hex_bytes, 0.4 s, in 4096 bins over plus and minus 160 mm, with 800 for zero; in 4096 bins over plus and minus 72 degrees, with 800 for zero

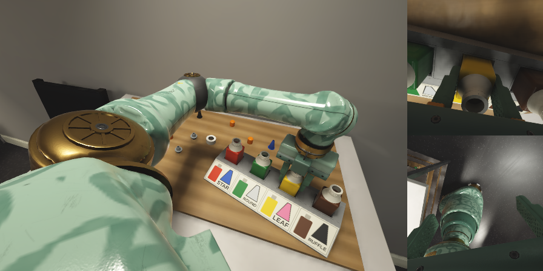R 403 230 -238, 0 100 1, 24 1 -97, 110. L 229 421 293, 0 100 0, 79 0 -61, 41. Base. Head 63 42. Camera 497, 0 67 74, 100 0 0

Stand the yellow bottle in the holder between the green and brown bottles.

8008008008008008000008058067F080480A7FF7D5800800800800800
